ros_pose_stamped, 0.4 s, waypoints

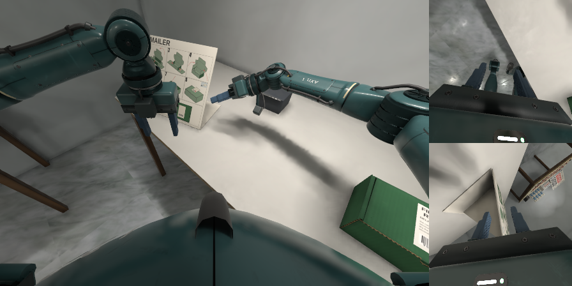R 620 -11 127, 16 85 -49, -78 42 47, 44. L 405 135 179, 0 0 -100, 1 -100 0, 60. Base. Head 0 49. Camera 107 0 469, 66 0 -75, 0 -100 0
right_pose: {position: {x: 0.6198, y: -0.0114, z: 0.1270}, orientation: {x: -0.341, y: 0.794, z: 0.416, w: 0.282}}
right_gripper: {position: 0.0438}
left_pose: {position: {x: 0.4048, y: 0.1347, z: 0.1790}, orientation: {x: -1.000, y: -0.004, z: 0.000, w: 0.001}}
left_gripper: {position: 0.0596}
base: {forward: 0.0000, left: 0.0000, turn_left: 0.000}
head: {pan: -0.002, tilt: 0.851}

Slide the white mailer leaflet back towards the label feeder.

right_pose: {position: {x: 0.6231, y: -0.0011, z: 0.1191}, orientation: {x: -0.341, y: 0.795, z: 0.417, w: 0.281}}
right_gripper: {position: 0.0378}
left_pose: {position: {x: 0.4048, y: 0.1347, z: 0.1789}, orientation: {x: -1.000, y: -0.004, z: 0.000, w: 0.001}}
base: {forward: -0.0001, left: -0.0001, turn_left: 0.000}
